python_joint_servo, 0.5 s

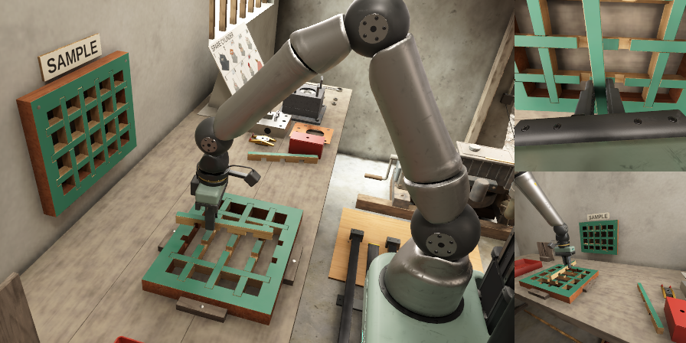R joints 12 26 9 114 -9 39 -3, 502 -47 71, 2 -3 -100, -10 99 -4, 15. Torso joints 487. Camera 253 676 690, 17 -83 -53, -97 -25 7
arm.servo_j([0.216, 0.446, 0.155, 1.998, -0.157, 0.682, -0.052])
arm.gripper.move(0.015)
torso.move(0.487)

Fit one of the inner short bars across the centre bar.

arm.servo_j([0.159, 0.440, 0.149, 2.065, -0.111, 0.644, 0.089])
arm.gripper.move(0.000)
